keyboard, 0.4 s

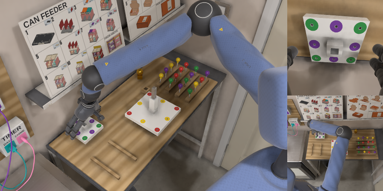R -261 1009 827, -25 95 20, -60 0 -80, 144, tips 0 -84 177, 15 82 178, -15 83 178. Base. Camera 1091, 1 71 70, 100 -1 0

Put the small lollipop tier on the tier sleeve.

> a1 f5 x8 thumb 0 5 0 index 0 -3 0 middle 0 -3 0
